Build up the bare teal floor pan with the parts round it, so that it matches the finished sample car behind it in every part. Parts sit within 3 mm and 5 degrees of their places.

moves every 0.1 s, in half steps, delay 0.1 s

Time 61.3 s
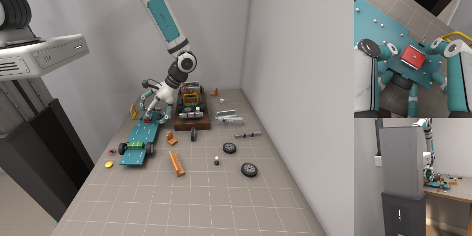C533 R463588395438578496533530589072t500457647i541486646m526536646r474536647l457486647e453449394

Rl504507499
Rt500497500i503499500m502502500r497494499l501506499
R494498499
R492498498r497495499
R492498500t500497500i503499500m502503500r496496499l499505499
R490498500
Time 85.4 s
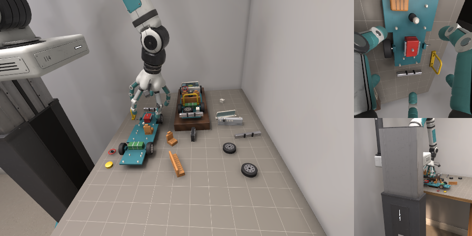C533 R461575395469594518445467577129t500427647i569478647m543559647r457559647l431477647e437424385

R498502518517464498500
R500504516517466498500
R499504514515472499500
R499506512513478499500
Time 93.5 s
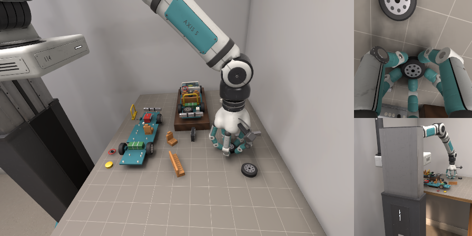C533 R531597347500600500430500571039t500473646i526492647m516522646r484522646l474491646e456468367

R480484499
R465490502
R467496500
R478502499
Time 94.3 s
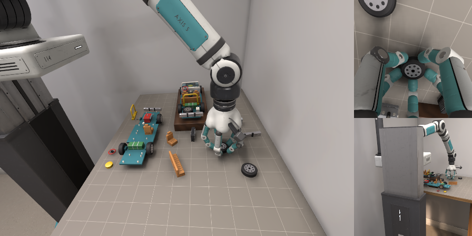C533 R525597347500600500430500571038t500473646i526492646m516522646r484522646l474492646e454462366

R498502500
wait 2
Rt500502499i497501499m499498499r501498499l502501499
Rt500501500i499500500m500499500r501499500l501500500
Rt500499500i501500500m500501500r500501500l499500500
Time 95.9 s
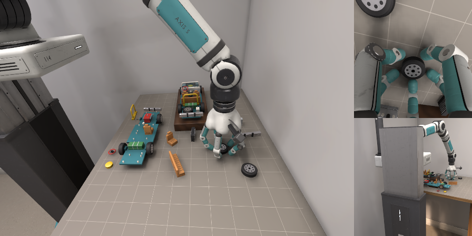C533 R525598347500600500430500571051t500466647i532490646m520527646r480527646l468490646e454463366

R498480500
R498472500
R498478500
hold
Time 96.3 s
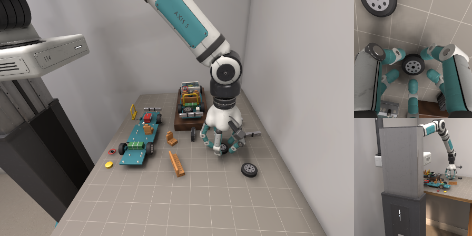C533 R525594347500600500430500571051t500466647i532490646m520527646r480527646l468489646e454460366

hold
hold
Rt500497501i505499502m502503501r498502501l495499502
Rt500484504i517494504m510514504r490513504l480493505
Rt500467505i546485502m519526505r481525505l452484501
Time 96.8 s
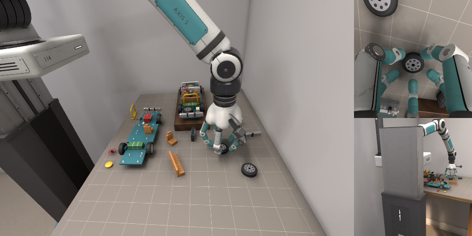C533 R525593347500600500430500571052t500466647i533489647m520527646r480528646l467489647e454460366

Rt500453500i563479490m527538501r472538501l433478487
Rt500461496i556482484m522531497r478531497
Rm516522495r484522495
Rt500490497i516495490l487496491
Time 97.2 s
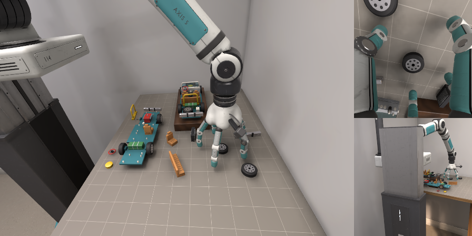C533 R525593347500600500430500571140t500420650i591470644m545562650r455562650l406469642e454460366

Ri511497492l490497492
Ri509497493l492498493
Rl494498495
R496492501
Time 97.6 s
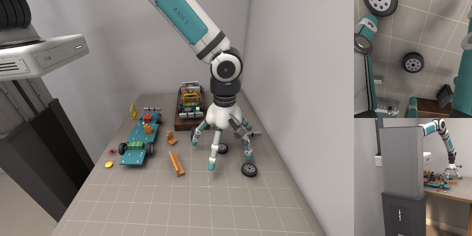C533 R525593347500600500430500571158t500410647i611464631m552572647r447572647l390464632e454460366

R495480503
R490468508500502500500t500504500m498497500r502498500
R480460514500508500500t500508500m496495500r504495500
R468454521500518500500t500510500m495492500r506493500
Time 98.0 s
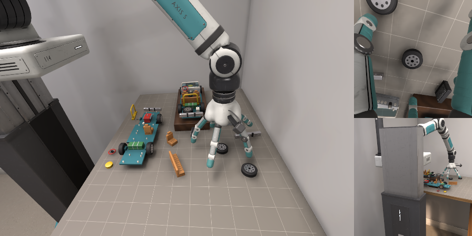C533 R524590348500600500430500572158t500411647i612464630m552572647r448572647l387463629e453456367

R458456531500530500500t500510500m494492500r506492500
R450464537500536500500t500509499m494492499r506492499
R450470537501540502500t500507499m494492499r506492499
R450476535501542502500t500505500m494491500r506492500
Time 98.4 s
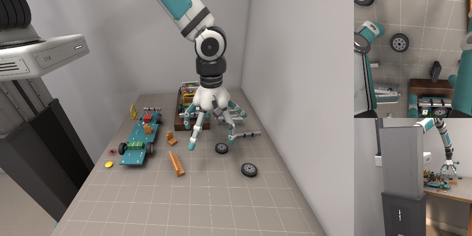C533 R515581354501600500446501584137t500424647i612464630m545562647r455562647l387463629e448443370

R452480536500542500500t500505500m494491500r506492500
R452484536500540500500t500507500m493491500r506491500
R453486534501540502500t500508500m493491500r506491500
R453486534501540502500t500508500m493491500r506491500
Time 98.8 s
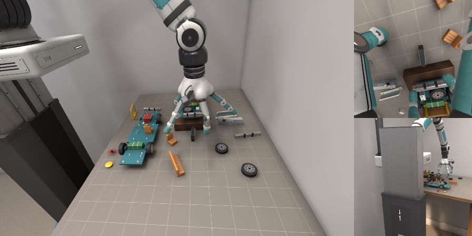C533 R505577362501600500475500597115t500431646i612464630m537551647r463552647l387463629e443434374

R453488534500540500500t500508500m493490500r507490500
R453490534500540500500t500508500m493490500r507490500
R453492534500542500500t500508500m493490500r507490500
R453492534500542500500t500508500m493490500r507491500
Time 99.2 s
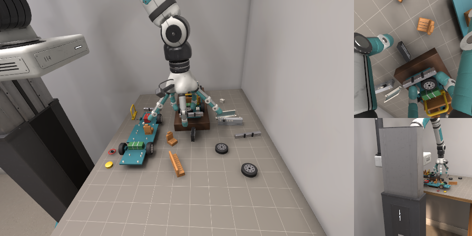C533 R495574370500600500505500600090t500441646i612464630m529540647r470541647l387463629e439427378

R452492536502540500500t500509500m493490500r507491500
R450494535502540500500t500511500m493491500r507490500
R451494534501542502500t500511500m493491500r507490500
R451496534500542502500t500511500m493490500r507490500
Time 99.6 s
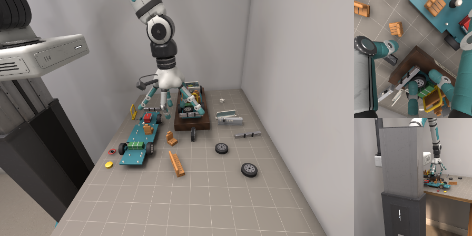C533 R485573378501600500536500593065t500452646i612464630m521529647r478530647l387463629e435422383

R450496535500540500500t500511500m493490500r507490500
R450498537500540500500t500511500m497495499r504495499
R450498537502540500500t500511500m497496499r504495499
R450498537502542500500t500511500m498498500
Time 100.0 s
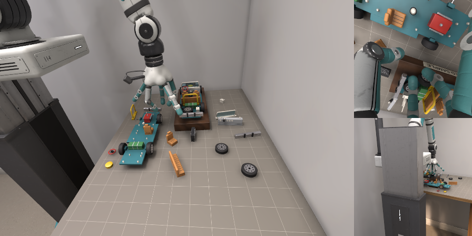C533 R475573386500600499563500578038t500466646i612464630m514519647r486520647l387463629e431418387

R448500537500542500500t500504500m499499500r501499500
R446502536500540500500t500502499i499500501m497496499r503496499l503501503
R446502538502540500500t500501500i501500499m500499500r500499500l500501500
R445502540502542500500t500504500l499500500
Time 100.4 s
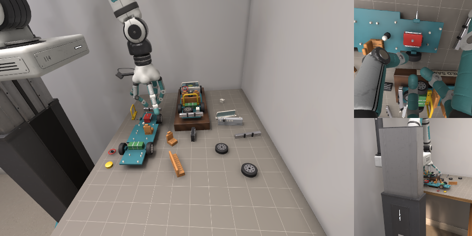C533 R464573395500600499584500554029t500474646i612464630m512517646r488517646l388463629e428415392

R443504542500542500500
R440506543500540500500t500501500m499500500r501500500
R440510543502538500500t500502499i499500500m498498499r502497499l503501502
R441512541502534500500t500501500i502499498m499500500r500501500l500500499
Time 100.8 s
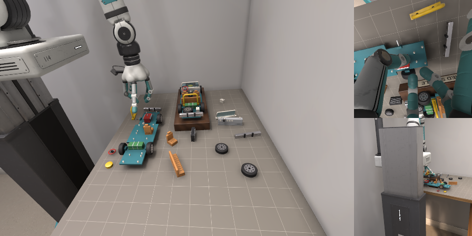C533 R451574404500600499597500526025t500478646i611464631m512516646r488516646l388464630e425413399

R443514540502530500500t500504499i501500499m499498499r501498499l500499500
R448518535500524500500t500503499i500500499l500499500
R458522529500514500500t500500501i503499497m501501501r499501501l496499496
R471522520
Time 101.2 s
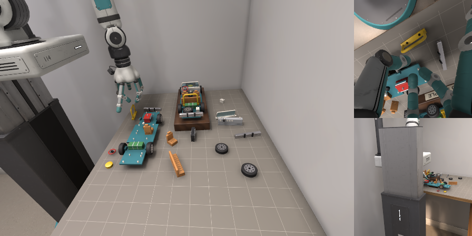C533 R440578413500600500600500503021t500481645i609465633m511514646r489515645l391464633e424415407

R484522508i502499498
R494518501i504499496m501501500l498499498
R498508500
Ri504499496
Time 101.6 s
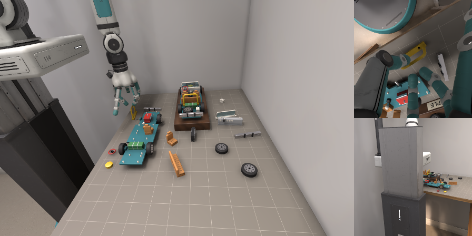C533 R436583416500600500600500501024t500479647i609465633m512516647r488516647l391465633e427419412

Rl496499496
hold
R499502498
R499508498
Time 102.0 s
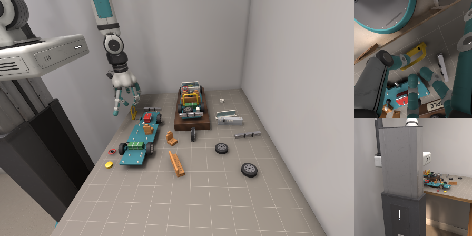C533 R436583416500600500600500501025t500479647i609465633m512516646r488516647l390464632e427419412

R500514500
R500518500
R497516497
hold
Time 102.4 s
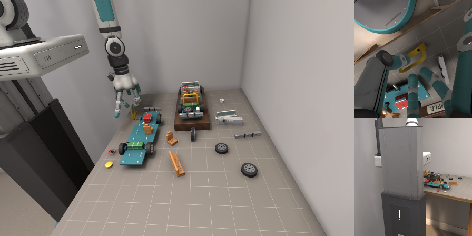C533 R436586416500600500600500501025t500479647i609465633m512516646r488516647l390465632e430422414

R499500498
hold
Rt500504500m498497500r502497500l497499497
Rt500506500m497496500r503496500
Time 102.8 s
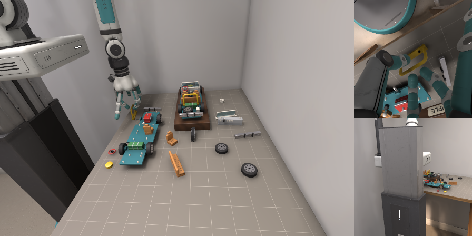C533 R436587416500600500600500501024t500479647i609465633m512516646r488516647l390465632e431423414

Rt500506500r503496500
Rt500506500m497496500r503496500
Rt500501499m499499499r501499499
Rt500505497i503499497m497497498r503496498l498499498
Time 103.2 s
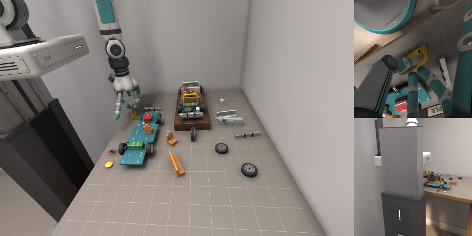C533 R436587416500600500600500501012t500487647i609465633m509512647r491512647l390465632e431423414

Rt500501500i504498496m499499500r501499500l497499497
Rt500501500r501500500
Rt500503499i502499498m499498499r502498499l498499498
Rt500506497i498501502m497495497r503495497l502501502
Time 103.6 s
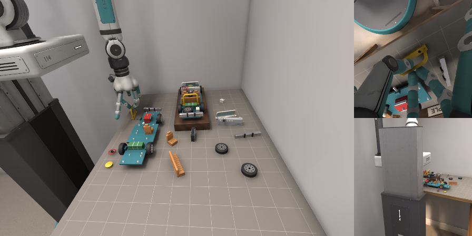C533 R436587416500600500600500501009t500489646i610464632m508511646r493511646l390464632e431423414

Rt500501501i503499497m498498501r501498501l497499497
Rt500499500m499500500r500499500
Rt500503498i502499498m498498498r502498498l498499498
Rt500505496i497501502m497496496r503497496l503501502
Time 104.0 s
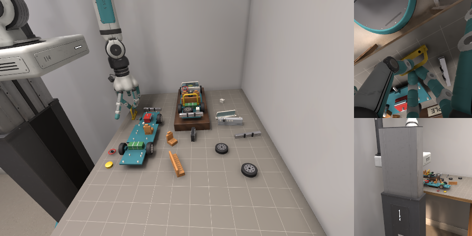C533 R436587416500600500600500501007t500489646i610464632m507510647r493509647l391465632e431423414

R498492500i494502505m497496497r503496497l506502505
R499482498t500505498i494502505l506502505
R501468488500502500500i496501503l504501503
R504456474500506500500t500504498
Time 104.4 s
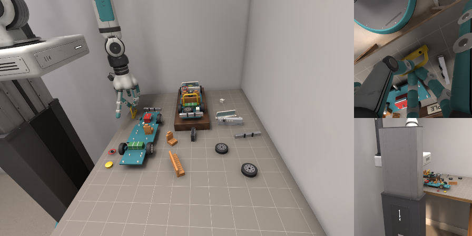C533 R436585416500600500600500501005t500490645i602467638m507509645r493509645l398467638e429421413

R510454451500510500500i498501501l502501501
R516458424500514500500
R523464405500514500500i498501501r503497498l502501501
R525472397500512500500i496502503l504501503
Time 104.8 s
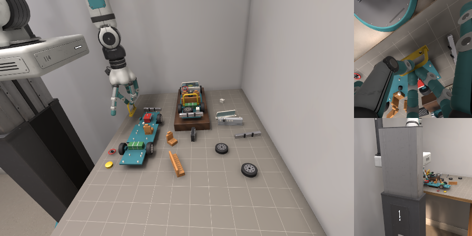C533 R439575404500600500600500493005t500491645i599468640m507509645r493509645l401468640e424413402

R525478395500512500500i495502503l505502503
R526484393500510500500
R526488391498508500500i499500501l500500499
R526492389i498500501m497497498l501500500
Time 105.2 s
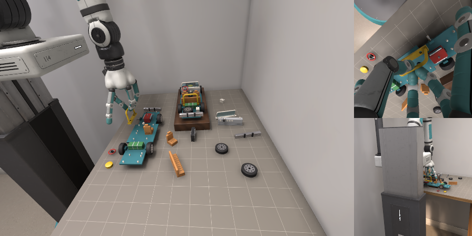C533 R445571381500600501599500485005t500491645i594470643m507509645r493509646l406470643e420410385

R526496391i499500500l503501501
R526498391i502499499l505501502
R526500391498498501500i500500499l505501502
R526502391500496502500
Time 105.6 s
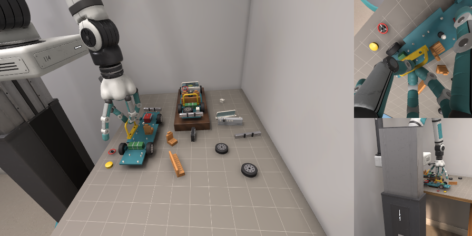C533 R451570358500600501599500484005t500491645i596469642m507509646r493509646l409470644e419411371

R526506391500492500500i503499498
R526508393498490500500
R526512393498488500500
R525516395498488500500
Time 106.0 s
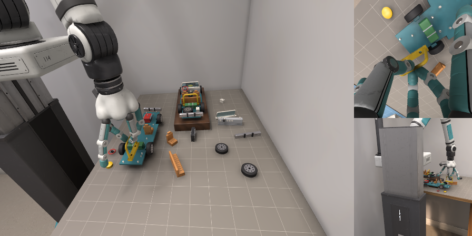C533 R457572334500600501600500490005t500491645i597468642m507509646r493509646l410471645e420416358

R524520399498488500500
R523524405498488500500
R519530418498490500500
R515534436498494500500
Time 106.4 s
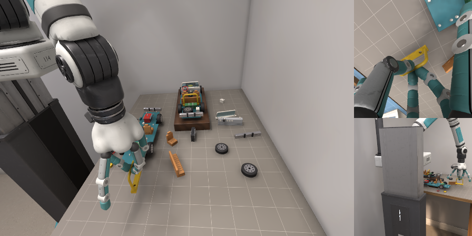C533 R462577313500600501600500499005t500491645i600467640m507509646r493509646l410471645e423425346

R510534457498496500500
R503532478
R499526494
R500518500
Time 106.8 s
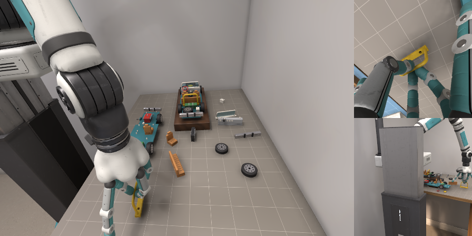C533 R464585304499600501600501502005t500491645i600467640m507509646r493509646l410471645e426434339

R500512502
R498508501
R498504501
hold
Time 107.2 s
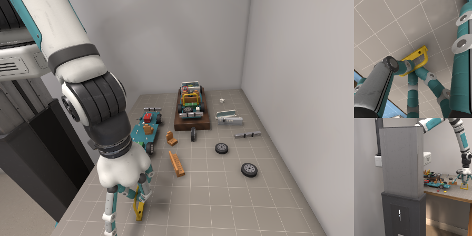C533 R464587304500600500600500502005t500491645i600467640m507509646r493509646l410471645e427436338

hold
Rt500502499m498498499r501498499
Rt500499500m500499500r501500500
Rm500501500r500501500
Rt500499500m501501500r499501500
Rt500499500r499501500
Rt500499500m501501500r499501500
Rt500495500i501500499m503504500r497504500l498500499
Rt500493500i506498495m503505500r497505500l489497494
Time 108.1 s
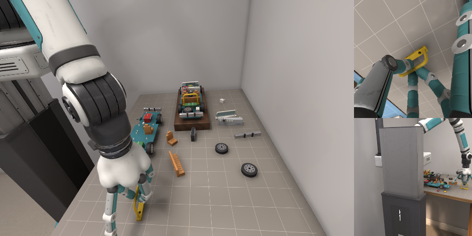C533 R464588304500600500600500502009t500489645i600467640m508511646r492510646l410471645e427437338

Rt500493501i505498496r497505501l484495491
Ri512496490m502503501r498503501l486496492
Rl488496491
Ri508498493l492497493
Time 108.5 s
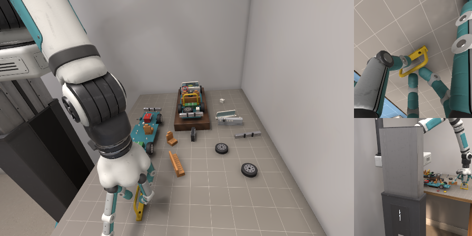C533 R464588304500600500600500502021t500481646i602467638m511515646r489515646l396466637e427437338

Rl494498494
R498494501t500499500l496499496
R498488501
R498482501
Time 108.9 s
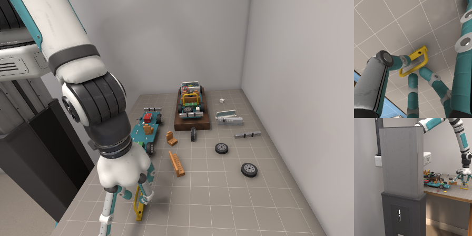C533 R464587304500600500600500502023t500481646i606466635m511516647r489516646l389464630e427436338

R498482501
hold
hold
hold
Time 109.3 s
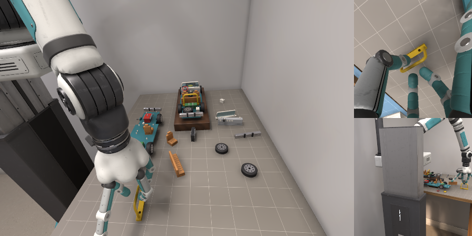C533 R464585304500600500600500502023t500480646i606466635m511516647r489516646l388464629e426434339

Rt500497501i503499497m502503501r497503501l501500501
Rt500480507i498501502m512517506r488517506l507502507
Rt500458507i489503507m527537506r473537506l517505513
Rt500444501i483505509m534547501r466547501l524507515
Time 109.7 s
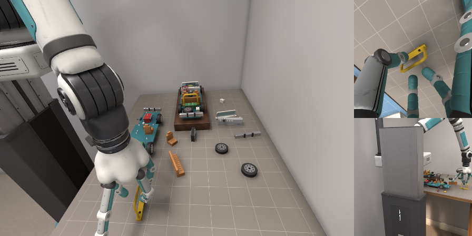C533 R464585304500600500600500502045t500468651i604467637m518524650r482524650l390464632e426434339

Rt500454495i483505508m531542494r469542494l522507512
Rt500469493i490503504m519526493r481526493
Rt500484495
hold
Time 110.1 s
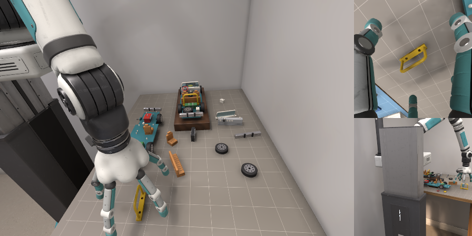C533 R464585304500600500600500502157t500413648i586472646m551570648r449570648l414472646e426434339

hold
hold
R512496509500492502500t500501501
R524494518499484506500t500504501i497501501m499499500r501499500l503501501
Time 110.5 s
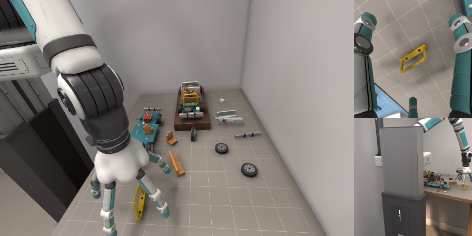C533 R464585304499600500600501502158t500408646i586472646m553572647r447572647l415472646e426434339

R537496525498474510500t500507501i494502501m497496500r503496500l506502501
R544496529497466514500t500509500i491503501m495493500r505493500l509503501
R549496534493458519500t500510500i490503500m494492500r506492500l510503500
R553496537491454520500t500509499i490503499m494492499r506492499l510503499
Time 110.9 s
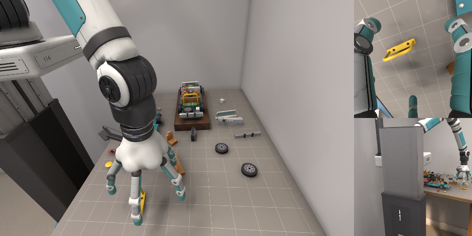C533 R473584310491600497597510524149t500417647i578474647m549567647r452567647l422474647e431436344

R557496538489452522500t500507499i491503499m494492499r506492499l509503499
R556498540486452523500t500506499i491503499m494492499r506492499l509503499
R554498540483454521500t500506500i490503500m494491500r506491500l510503500
R554498540481454520500t500507500i490504500m493491500r507491500l511504500
